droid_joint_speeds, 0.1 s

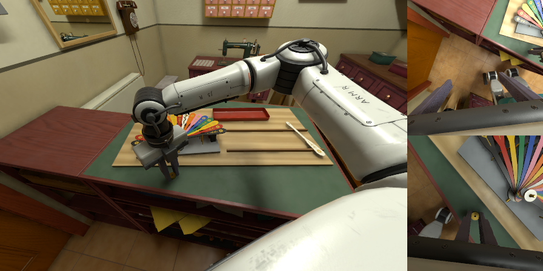R joints 100 19 -102 102 -82 80 -117, 409 -36 19, 0 -1 -100, 31 -95 1, 19. L joints -17 133 41 98 -46 99 -147, 382 308 290, 0 0 -100, 0 -100 0, 128. Torso joints 318. Base. Head -24 44. Camera 145 -33 431, 66 -29 -70, -41 -91 0

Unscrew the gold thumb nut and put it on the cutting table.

[-0.02, -0.02, -0.02, -0.01, -0.02, -0.02, 0.01, 0.73, -0.01, 0.00, 0.00, -0.01, 0.00, 0.00, -0.01, 0.00, 0.000, 0.000, 0.000, 0.00, 0.00, 0.00]
